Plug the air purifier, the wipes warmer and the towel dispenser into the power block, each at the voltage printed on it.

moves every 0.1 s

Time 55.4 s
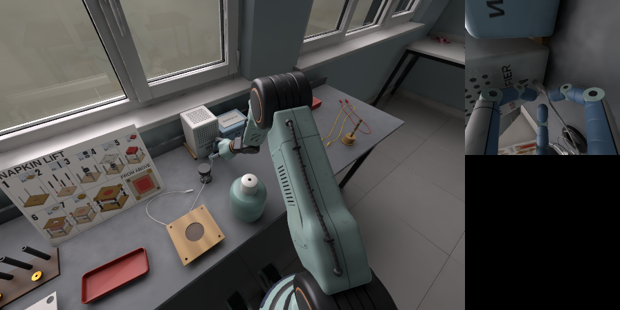C547 R478667408438567541512560421020t500482632i516509632m484509632e523553336

R512478489498507501500
R508478490496512501500
R504479490494516501500
R499480488493518500500
R495482486493518499500
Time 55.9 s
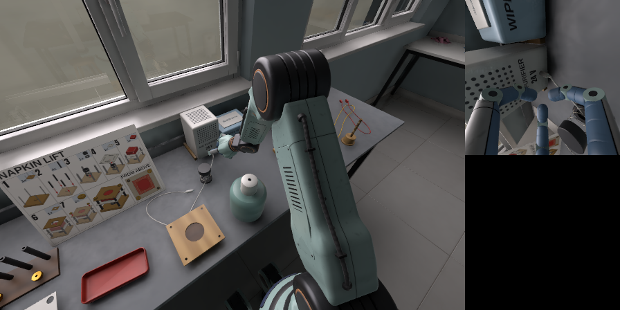C547 R481655402450570550488552415020t500482632i516509632m484509632e522539325

R493483485493517498500
R491484486492516496500
R489486486492516494500
R488488486492516493500
R487490487492515492500
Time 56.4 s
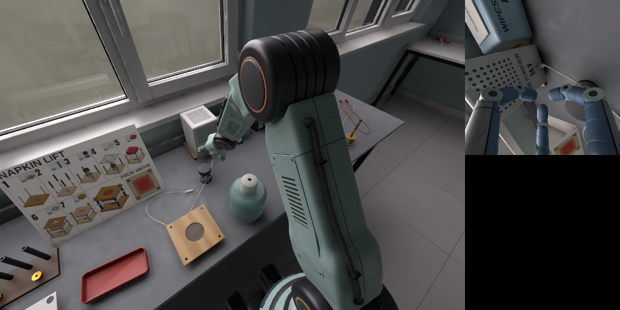C547 R476648394472581551466542416020t500482632i516509632m484509632e517529313

R486492488491514491500
R484495487491514491500
R483498487491514491500
R484500487491514491500
R483501486491514491500
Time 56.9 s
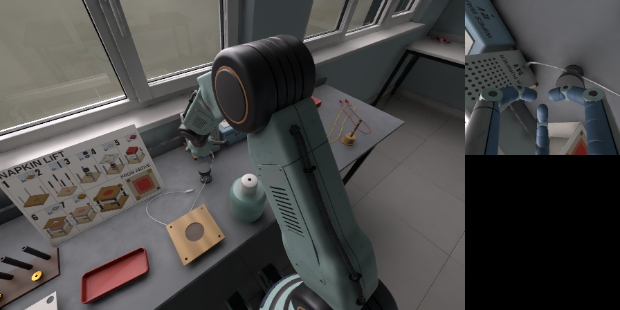C547 R468646386499592540450535421020t500482632i516509632m484509632e509530309

R483503485492514491500
R482506484493515491500
R482508483495516492500
R482510482496517492500
R483512481498517492500
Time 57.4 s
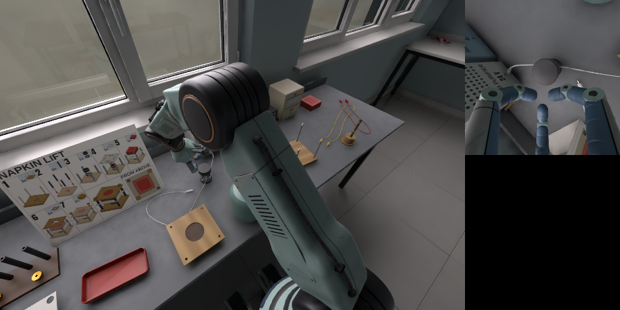C547 R458650376524593527433536435020t500482632i516509632m484509632e496539310

R483514480500517493500
R483515480501517493500
R484517480502518493500
R485520480503518494500
R487521481504517494500
